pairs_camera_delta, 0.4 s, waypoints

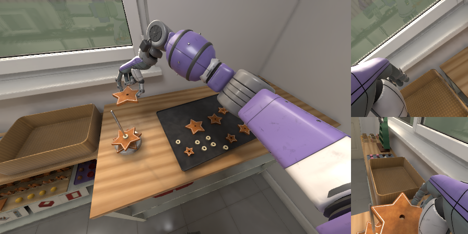R -175 -93 451, -16 90 41, -92 -29 26, 40, tips 15 11 117, 15 86 120, 7 45 63, -10 43 56. L -491 -63 282, 1 68 73, 29 70 -65, 96, tips 15 12 123, 21 -106 124, 4 -106 125, -13 -107 122. Base. Camera 508, 0 -68 -73

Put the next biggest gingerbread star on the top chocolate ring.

R: position x=-46 y=+52 z=-38 rotation rx=-0.8 ry=+0.6 rz=+0.6 grip=-15 thumb thumb_x=+0 thumb_y=+9 thumb_z=-1 index index_x=+1 index_y=-13 index_z=-1 middle middle_x=+0 middle_y=+0 middle_z=+0 ring ring_x=+0 ring_y=+0 ring_z=+0 | L: position x=+0 y=+0 z=+0 | base forward=+0 left=+0 turn_left=+0.0
